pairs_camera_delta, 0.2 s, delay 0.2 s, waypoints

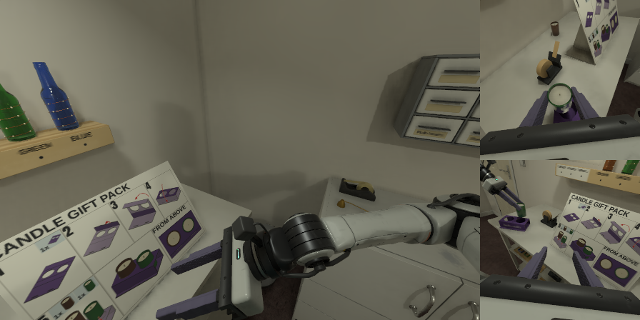R -122 236 329, -87 45 22, -2 -47 88, 65. L -494 418 107, -13 29 95, 98 -7 16, 58. Base. Camera 1361, 0 -88 -47

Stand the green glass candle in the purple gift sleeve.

R: position x=+0 y=+0 z=+0 rotation rx=+0.0 ry=+0.4 rz=+0.2 | L: position x=+17 y=+18 z=+0 rotation rx=+0.0 ry=+1.1 rz=+0.0 grip=-10 | base forward=+0 left=+0 turn_left=+0.0
